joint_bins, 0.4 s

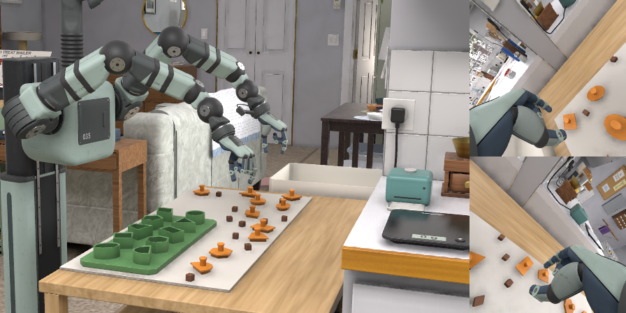R joints 129 -15 40 75 44 -14 8, 602 28 903, 0 0 -100, 100 -8 0, 24, tips 13 14 105, 13 64 105, 5 37 63, -8 34 55. L joints 136 -13 -49 104 -44 0 12, 552 349 929, 0 0 -100, -98 -21 0, 25, tips 13 -13 105, 13 -63 105, 5 -37 62, -9 -34 55. Torso joints 627. Base. Camera 1435 -1622 1305, -45 87 -18, 89 46 2

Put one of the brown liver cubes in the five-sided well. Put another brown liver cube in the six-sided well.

106 118 120 118 128 141 136 60 128 130 128 128 128 128 128 128 127 128 127 128 104 132 159 108 169 138 156 68 128 126 128 127 127 128 128 128 129 128 128 129 128 128 128 128
